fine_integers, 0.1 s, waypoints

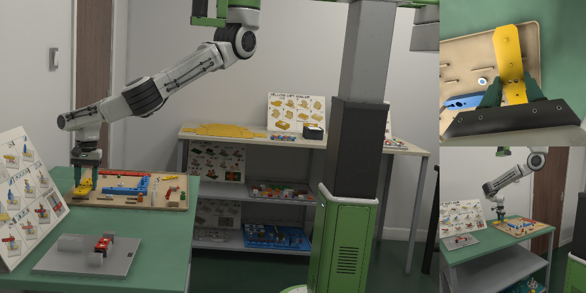R 804 -25 49, 0 0 -100, 100 6 0, 46. Base. Camera 383 1546 528, -2 -98 -20, -100 0 7
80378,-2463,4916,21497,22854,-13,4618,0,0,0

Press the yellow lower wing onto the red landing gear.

75410,7553,5916,21403,22966,26,3633,-8,23,-5
